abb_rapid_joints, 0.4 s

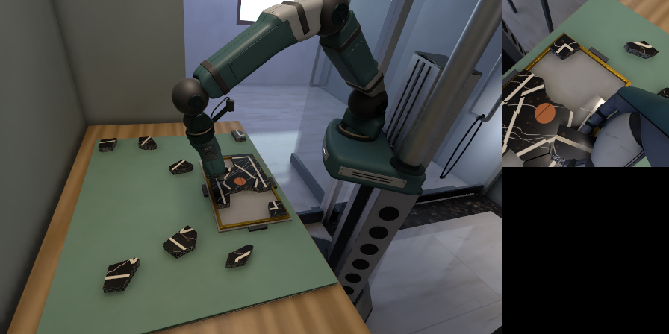R joints -41 42 84 69 -78, 447 297 95, 15 -65 -75, -51 60 -62, 24, tips 15 18 124, 15 70 125, 7 45 63. Torso joints 629. Base. Camera 261 866 515, 13 -82 -56, -97 -23 11
MoveAbsJ [-41.0,41.6,83.7,68.8,-78.5], vmax, fine, tool0;
g_MoveTo 24.1;
Set_thumb [14.7,18.3,124.1];
Set_index [14.9,70.2,125.3];
Set_middle [6.5,44.6,62.8];
Set_torso [629.2];
Set_base [0.0,0.0,0.0];

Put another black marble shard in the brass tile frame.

MoveAbsJ [-46.5,40.7,88.9,76.5,-101.9], vmax, fine, tool0;
g_MoveTo 8.9;
Set_thumb [15.2,29.0,122.3];
Set_index [16.5,58.8,122.5];
